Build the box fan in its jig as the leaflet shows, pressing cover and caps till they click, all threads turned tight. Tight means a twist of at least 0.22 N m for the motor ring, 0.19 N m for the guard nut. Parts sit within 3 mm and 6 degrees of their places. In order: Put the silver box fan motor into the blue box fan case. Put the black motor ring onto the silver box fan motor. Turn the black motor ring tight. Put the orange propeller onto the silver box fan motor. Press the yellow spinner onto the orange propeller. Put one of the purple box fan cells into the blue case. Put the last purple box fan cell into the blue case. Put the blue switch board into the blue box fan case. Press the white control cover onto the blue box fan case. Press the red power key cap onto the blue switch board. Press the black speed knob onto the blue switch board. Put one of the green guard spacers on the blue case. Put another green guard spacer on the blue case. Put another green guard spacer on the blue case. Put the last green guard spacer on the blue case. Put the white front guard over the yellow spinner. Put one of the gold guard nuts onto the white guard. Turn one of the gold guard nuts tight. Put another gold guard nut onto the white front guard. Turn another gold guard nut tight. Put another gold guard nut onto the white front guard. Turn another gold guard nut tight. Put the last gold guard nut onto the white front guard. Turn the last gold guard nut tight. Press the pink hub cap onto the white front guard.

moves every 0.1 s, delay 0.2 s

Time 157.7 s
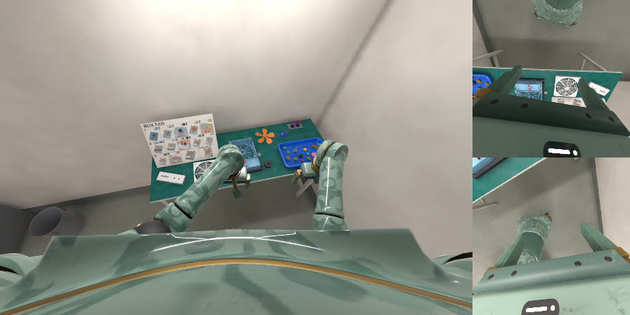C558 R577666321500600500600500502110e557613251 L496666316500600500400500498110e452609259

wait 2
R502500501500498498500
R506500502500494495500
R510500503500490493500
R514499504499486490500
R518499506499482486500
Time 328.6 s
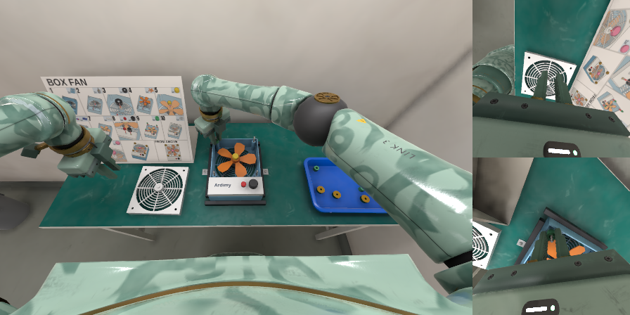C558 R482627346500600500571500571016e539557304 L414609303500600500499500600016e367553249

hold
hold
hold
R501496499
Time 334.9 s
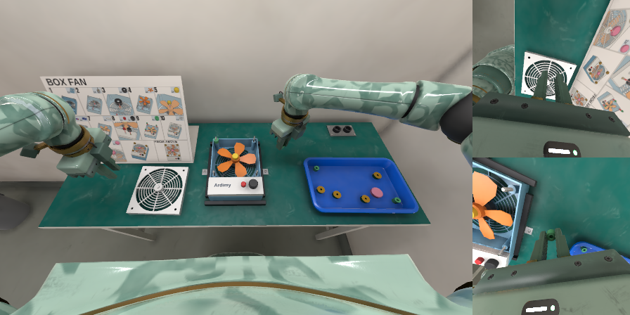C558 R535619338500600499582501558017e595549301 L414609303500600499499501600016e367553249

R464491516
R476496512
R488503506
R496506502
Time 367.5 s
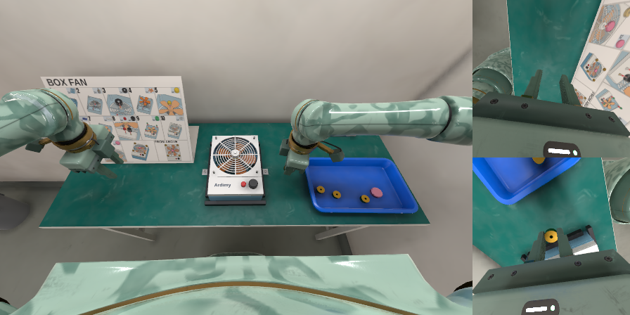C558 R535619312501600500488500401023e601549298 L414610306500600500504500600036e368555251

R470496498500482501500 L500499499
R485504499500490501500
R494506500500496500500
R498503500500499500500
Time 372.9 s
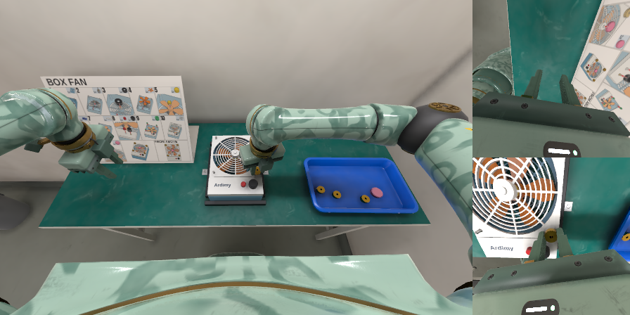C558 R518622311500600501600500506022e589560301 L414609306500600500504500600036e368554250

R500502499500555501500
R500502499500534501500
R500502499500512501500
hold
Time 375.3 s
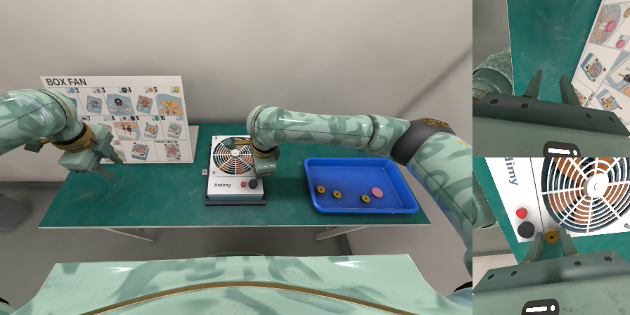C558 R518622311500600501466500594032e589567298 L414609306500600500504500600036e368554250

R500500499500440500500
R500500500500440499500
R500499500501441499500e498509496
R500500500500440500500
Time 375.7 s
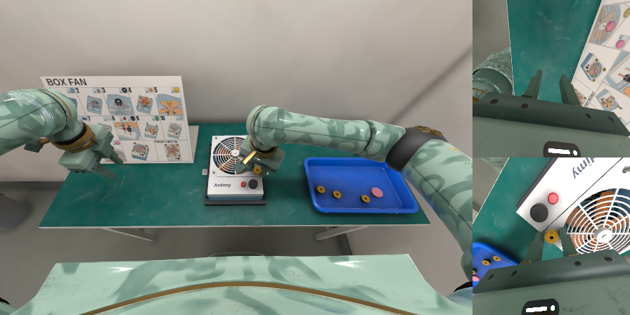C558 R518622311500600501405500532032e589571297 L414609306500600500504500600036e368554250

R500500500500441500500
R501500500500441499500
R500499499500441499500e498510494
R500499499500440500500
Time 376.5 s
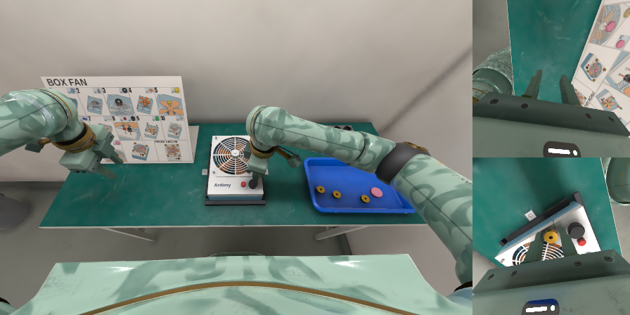C558 R518622311500600500488500401032e587578292 L414610306500600500504500600036e368555250

hold
hold
R500500500500501500468
hold
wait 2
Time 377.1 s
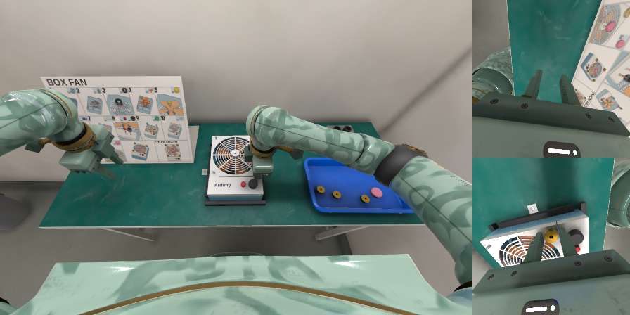C558 R518622311500600501499501400032e587579292 L414610306500600500504500600036e368555250

hold
hold
hold
hold
R500500499500504500500
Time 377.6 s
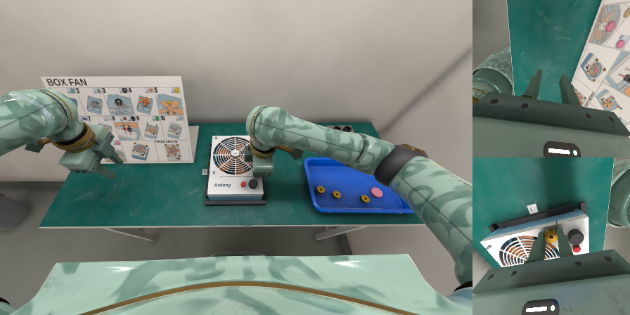C558 R518622311500600501499501400023e587579292 L414610306500600500504500600036e368555250

R500500499500525500500e500499501
R500500499500547500500
R500500499500557501500
R500500499500560501500
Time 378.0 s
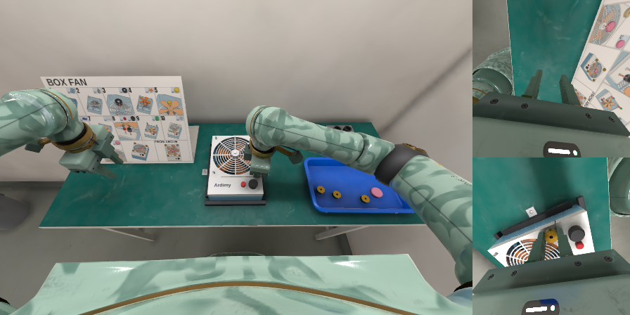C558 R518622311500600501464501407023e587577293 L414610306500600500504500600036e368555250

R500500499500559501500e502493504
R500500499500560501500
R500500499500560501500
R500500499500560501500
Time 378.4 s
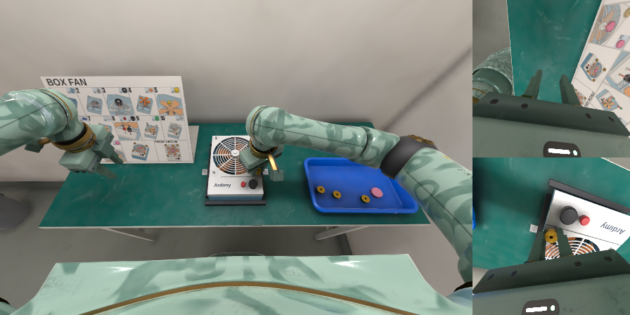C558 R518622311500600501405501470022e588573295 L414609306500600500504500600036e368555250

R500500499500559501500e502494503
R500500499500559501500
R500500499500559501500
R500500499500560501500e502494502
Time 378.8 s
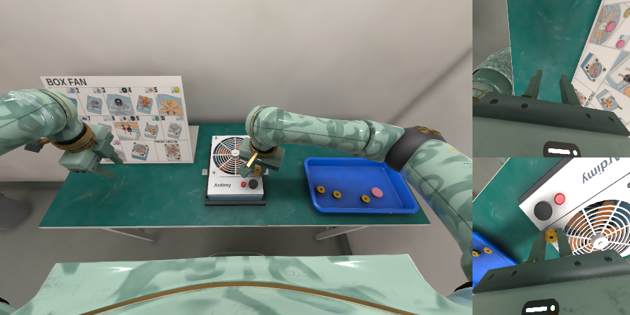C558 R518622311501600501417500556022e589569297 L414609306500600500504500600036e368554250

R500500499500559501500
R500500499501559501500
R500500500501560501500
R500500500500560501500
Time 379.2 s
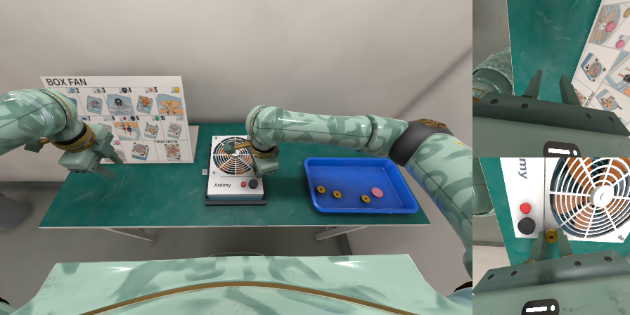C558 R518622311500600501493499600022e589566299 L414609306500600500504500600036e368554250

R500500500500560501500e501495502
R500500500500560501500
R500500500500559501500
R500500500501559501500
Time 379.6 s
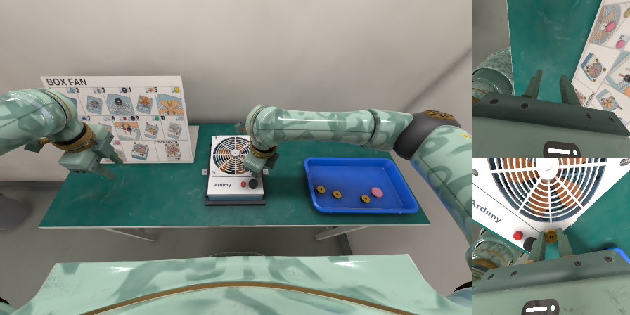C558 R518622311500600501574499568022e589562300 L414609306500600500504500600036e368554250

R500500500501560501500e501495501
R500500500500560501500
R500500500500559501500
R501500500501556501500
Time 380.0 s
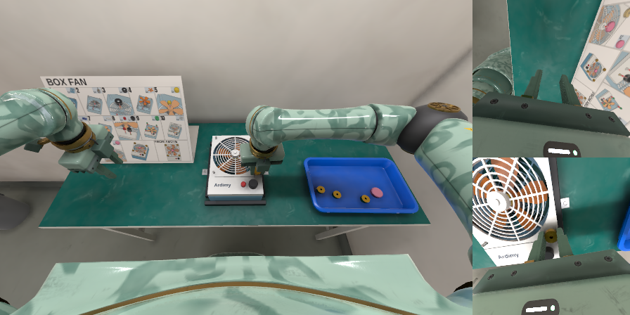C558 R518622311501600501599500485022e589559301 L414609306500600500504500600036e368554250

R501500500501534501500
R501500500501512501500
hold
hold
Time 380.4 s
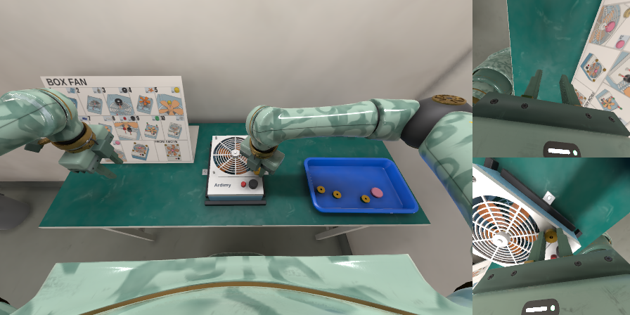C558 R518622311500600501577500436022e589557302 L414609306500600500504500600036e368554250

R500500500500500500510
hold
hold
hold
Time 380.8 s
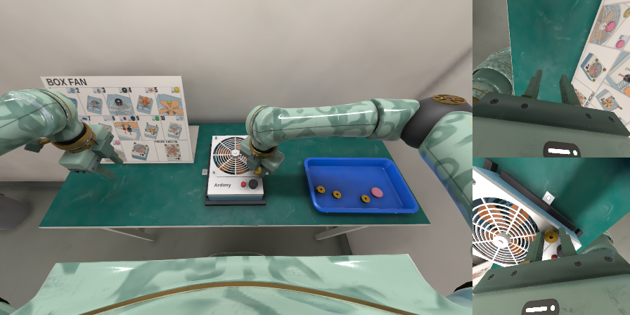C558 R518623311500600501577500436032e589557302 L414609306500600500504500600036e368554250

R500499499500495500500
R501499499500474500500
R500500500500453500500e502509496
R500500500500442500500
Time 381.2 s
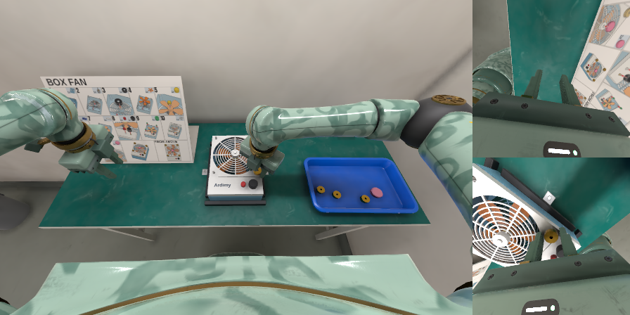C558 R518622311500600501586500449032e589557302 L414609306500600500504500600036e368554250

R500500500500441500500
R500500499500440499500
R500499500501441499500e500510497
R500499499500440500500
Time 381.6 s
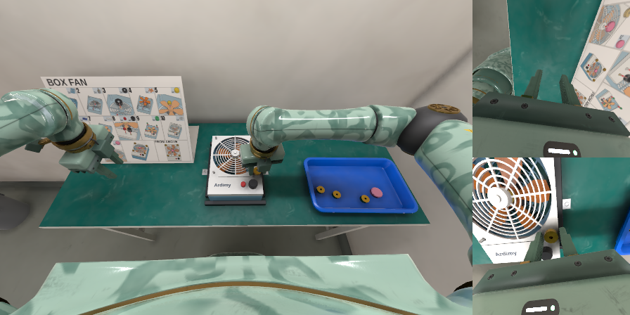C558 R518623311500600501594500534032e589561301 L414610306500600500504500600036e368555250

R500500500500440499500
R500500500500441499500
R500500499500440500500
R500500499500440500500e500510495
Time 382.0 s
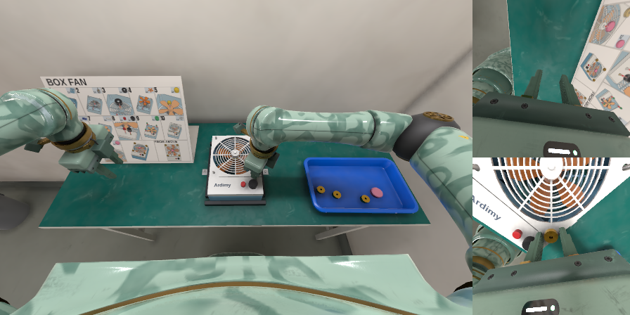C558 R518622311500600501532499595032e589564299 L414609306500600500504500600036e368554250

R500499500500440499500
R500499500501440499500
R500500499501440500500e500510496
R500500499500441500500
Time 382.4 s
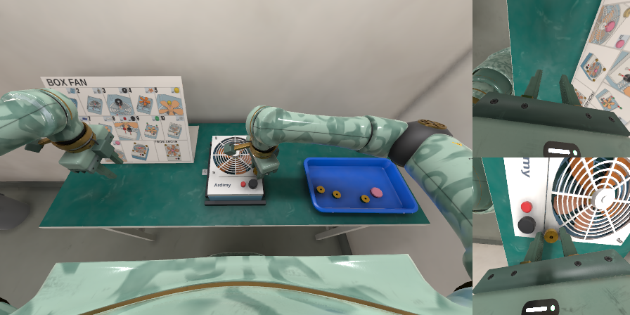C558 R518623311500600501445499584032e589568298 L414610306500600500504500600036e368555250

R501500500500441499500
R500499500500441499500e498509495
R500500499500440499500
R500500500500441500500
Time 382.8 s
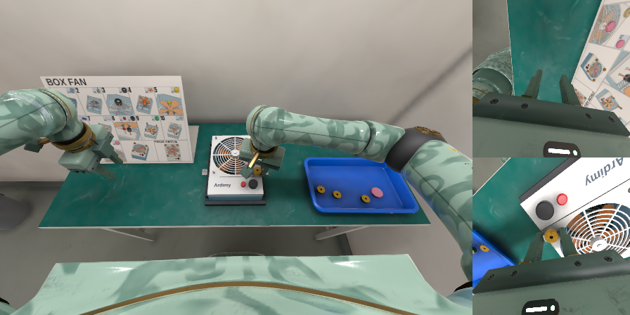C558 R518622311500600501400500510032e589572296 L414609306500600500504500600036e368554250

R500500500500441500500
R500499500500440500500e498510495
R500499499501440500500
R500500499501440500500
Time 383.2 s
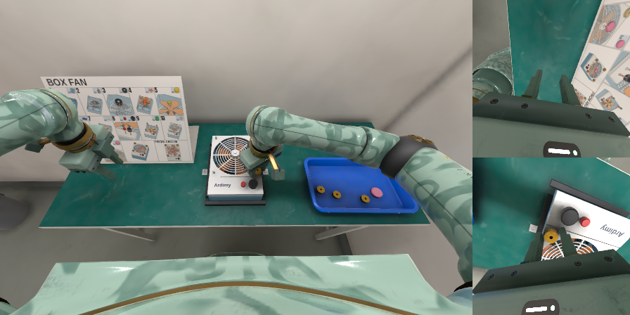C558 R518622311500600500430500428032e588576294 L414610306500600500504500600036e368555250

R500500500500444499500e497509495
R500500500500466499500
R500500500500488500500
hold
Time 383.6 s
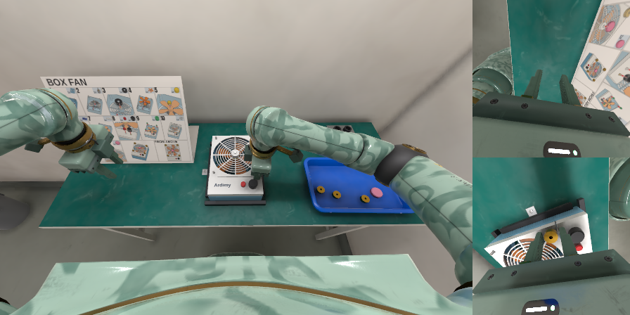C558 R518623311500600501497501400032e587579292 L414610306500600500504500600036e368555250

hold
R500499499500500500468
hold
hold
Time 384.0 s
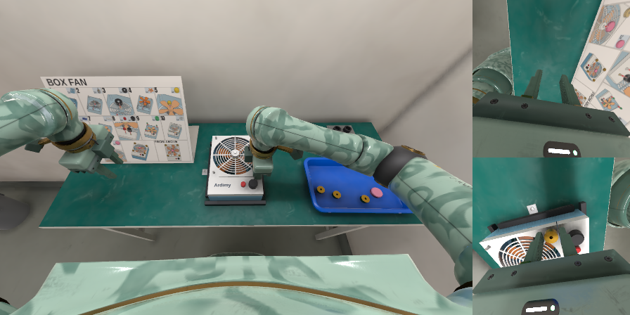C558 R518623311500600501499501400023e587579292 L414610306500600500504500600036e368555250

hold
R500499500500505500500
R500499500500525500500
R500499500500547500500
R500499500500557501500e503492505
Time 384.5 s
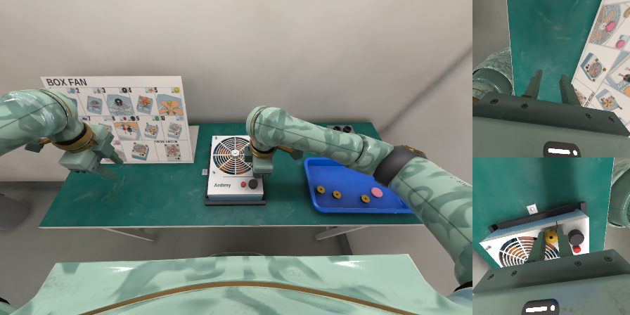C558 R518623311500600501492501400023e587578293 L414610306500600500504500600036e368555250

R500499500500560501500
R500499500500560501500
R500499500500559500500e502492503
R500499500500559500500
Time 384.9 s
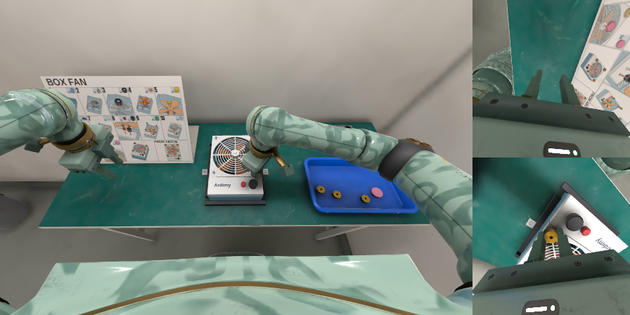C558 R518622311500600501419500441023e588574295 L414609306500600500504500600036e368554250

R500499500500560501500
R500499500500560501500
R500499500500560500500e501493504
R500499500501560500500
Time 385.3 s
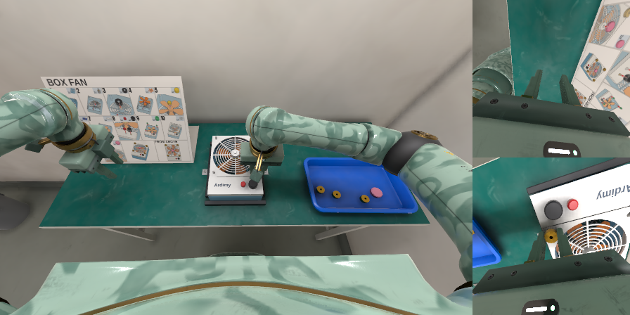C558 R518623311500600500403500526023e589571297 L414610306500600500504500600036e368555251

R500499500501559500500
R500500500500560501500
R500500500500560501500e501494502
R500500500500559501500
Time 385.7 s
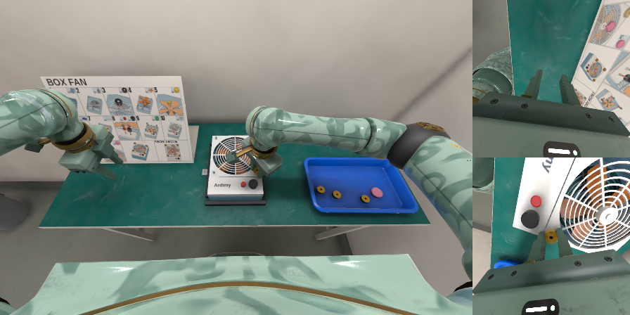C558 R518623311500600501460499592022e589567298 L414609306500600500504500600036e368555250

R500500500500559501500
R500500500500560501500
R500500500500560501500
R500500500500559501500e500495502
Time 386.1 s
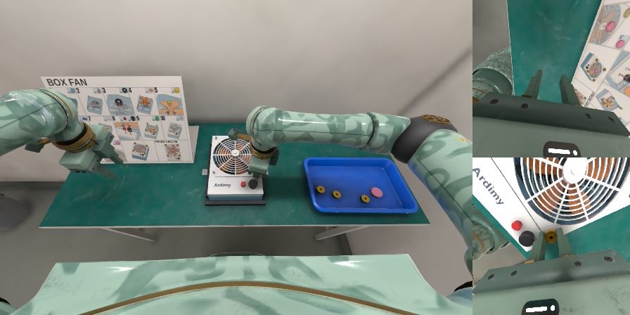C558 R518623311500600501547499588022e589563300 L414610306500600500504500600036e368555251

R500500500500559501500
R500500500500559501500
R500500500500560501500
R500500500501560501500e501495502
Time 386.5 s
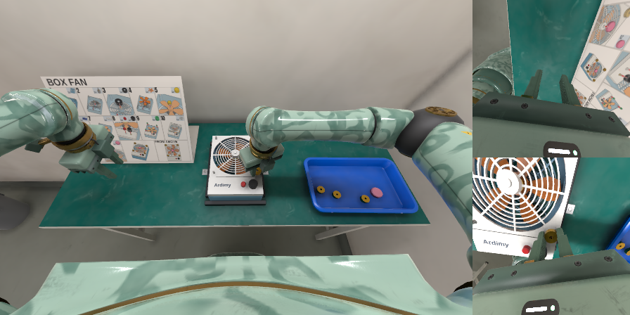C558 R518623311500600501598500519022e589560301 L414610306500600500504500600036e368555251

R500500500501555501500
R500500500500534501500
R500500500500512501500
hold
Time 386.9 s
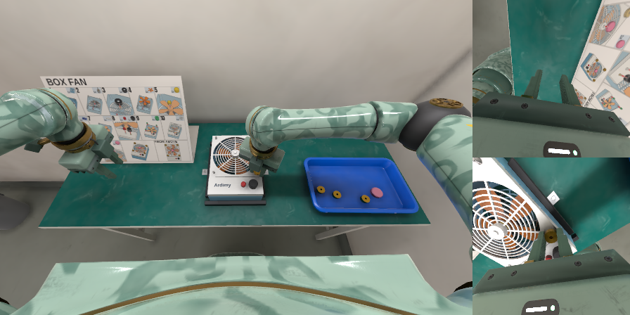C558 R518623311501600500580500440022e589557302 L414609306500600500504500600036e368554250

hold
R501500500501500500510
hold
R500499499500496500500
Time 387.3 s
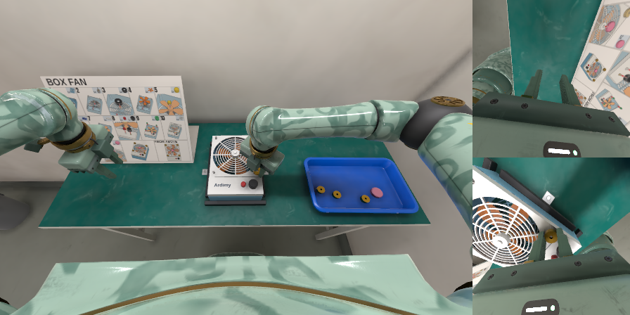C558 R518623311500600500577500436027e589557302 L414609306500600500504500600036e368554250

R499499499500475500500
R500500500500452500500
R500500500500442500500e501510496
R500499500500440500500
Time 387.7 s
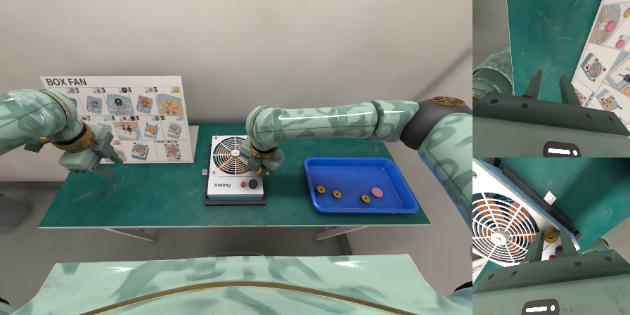C558 R518623311500600501591500458032e589558301 L414609306500600500504500600036e368554250

R500500499500440499500
R500500500500441499500
R500500500500440499500e500509496
R500499500500440499500
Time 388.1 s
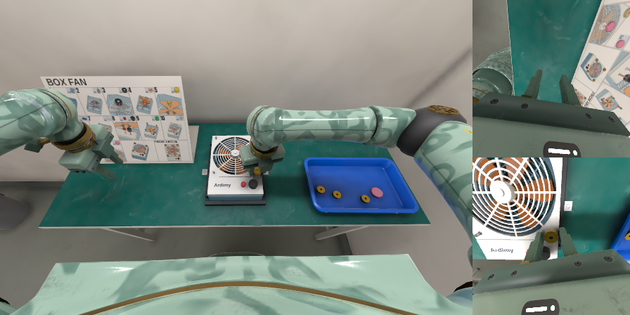C558 R518623311500600501590500545032e589562300 L414609306500600500504500600036e368554250

R500500499500440499500
R500500499500441500500
R500500499500440500500e501510496
R500499500500440500500
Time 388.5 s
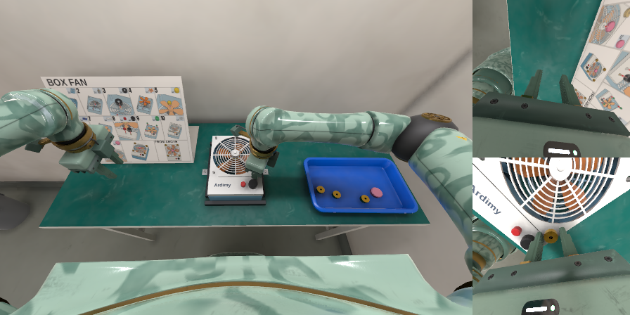C558 R518623311500600501521499598032e589566299 L414610306500600500504500600036e368555250

R500499499500441499500
R500499500501441499500e499509496
R500500500501441500500
R500500499500441500500
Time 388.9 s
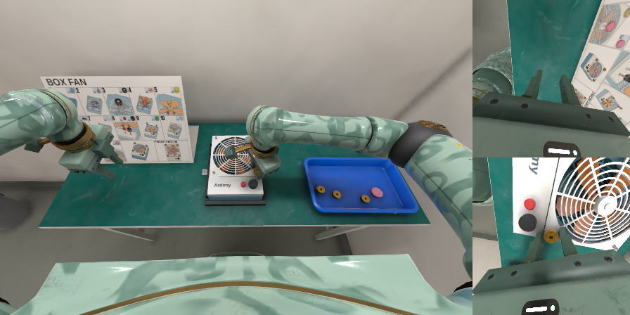C558 R518623311500600501436500577032e589569297 L414609306500600500504500600036e368554250

R500500499500440499500
R500500500500440499500e498510495
R500499500500441499500
R501500499500441500500
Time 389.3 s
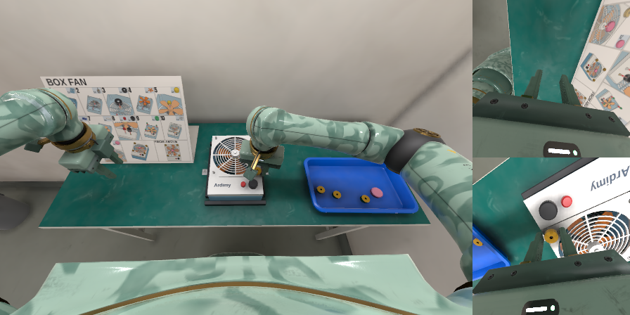C558 R518623311500600501400500498032e588573295 L414609306500600500504500600036e368554250

R500500499500440500500
R500500500500440500500e498511495
R500499500501440499500
R500500500501445499500
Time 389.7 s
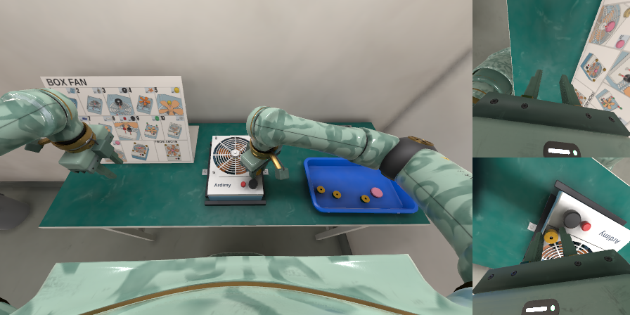C558 R518623311500600501439500421032e588577294 L414609306500600500504500600036e368555250

R500500500500465500500
hold
hold
R500499499500500500500
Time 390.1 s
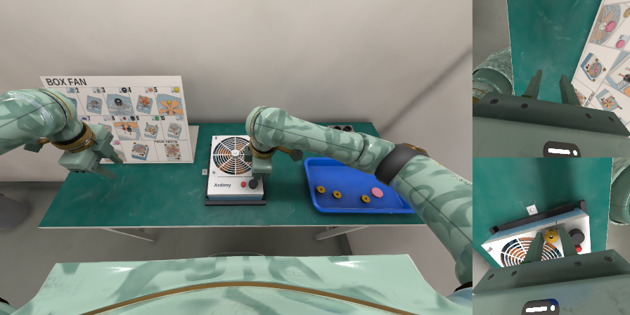C558 R518623311500600501499501400032e587579292 L414609306500600500504500600036e368554250

R500499499500500500468
hold
hold
hold
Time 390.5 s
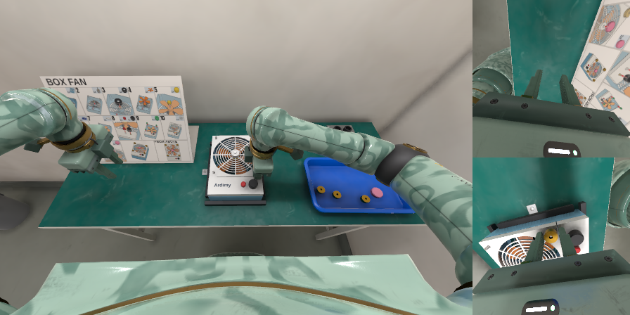C558 R518623311500600501499501400023e587578292 L414609306500600500504500600036e368554250

R500500500500504500500
R500500500500525500500e500498500
R500500500500547500500
R500500500500558500500
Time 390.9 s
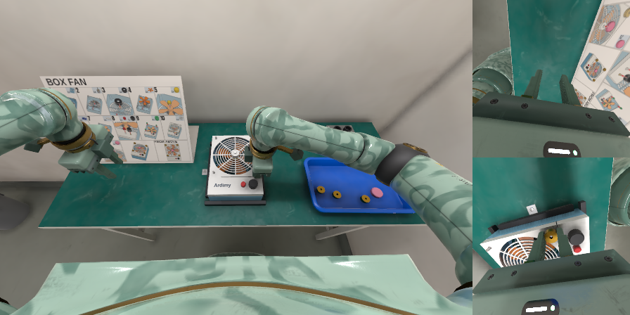C558 R518623311500600501484501401023e587578293 L414609306500600500504500600036e368554250

R500500500500560501500
R500500500500560501500e503494503
R500500500500559501500
R500500500500560500500
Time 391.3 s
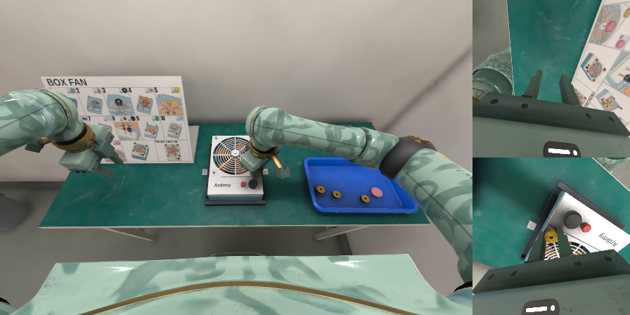C558 R518623311500600501413500450023e588574295 L414610306500600500504500600036e368555251

R500500500500560500500
R500500500500559501500e502494503
R500500500500560501500
R500500500500559500500
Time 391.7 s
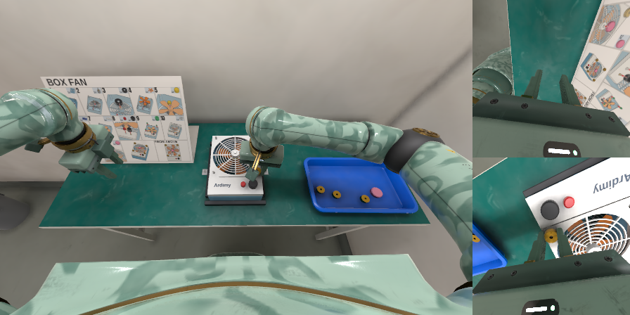C558 R518623311500600501407500537023e589571297 L414609306500600500504500600036e368555251

R500500500500559500500e501494503
R500500500500560501500
R500500500501560501500
R500500500501560500500
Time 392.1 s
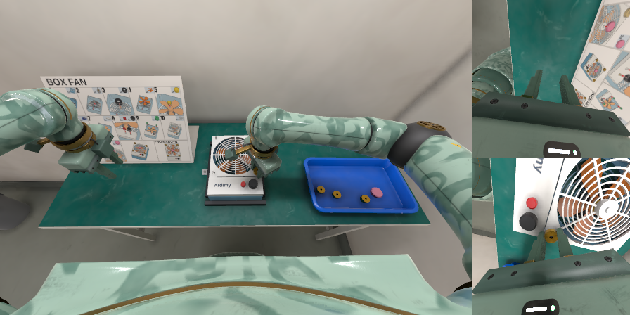C558 R518623311500600500471500596022e589567298 L414609306500600500504500600036e368554250

R500500500500559500500
R500500500500560500500e500495502
R500500500500559501500
R500500500501560501500
